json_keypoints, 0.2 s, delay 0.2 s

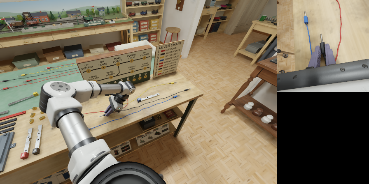R 713 88 39, -14 68 -72, 98 20 0, 14. Base. Head -12 45. Camera 250 -17 664, 69 -15 -71, -21 -98 0
{"arm": {"points": [730.3, 5.9, 125.6, 697.0, 84.4, 39.5, 729.9, 91.1, 39.4]}, "base": [0.0, 0.0, 0.000], "head": [-0.209, 0.787]}

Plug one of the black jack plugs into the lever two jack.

{"arm": {"points": [731.1, 3.4, 167.3, 728.4, 87.8, 81.6, 748.4, 86.1, 81.6]}}
